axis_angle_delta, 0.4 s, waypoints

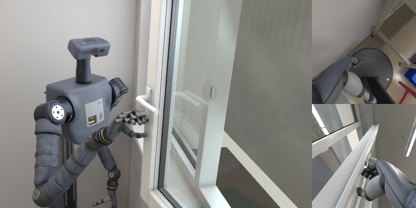R 568 -270 1483, 100 2 1, -1 -1 100, 36, tips 15 21 124, 21 73 125, 4 72 125, -12 73 122, -28 75 109. L 87 98 690, -42 -62 -66, -68 -26 68, 96, tips 15 12 123, 21 -106 124, 4 -106 125, -13 -107 122, -28 -105 102. Camera 1135 -1166 1964, -47 81 -35, 85 53 6

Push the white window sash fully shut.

right position: 4.7 7.3 0.2; rotation: -0.70 0.58 0.40 10.2; gripper: 3.6; thumb: 0.0 0.0 0.0; index: 0.0 0.0 0.1; middle: 0.0 0.0 0.0; little: 0.0 0.0 0.0
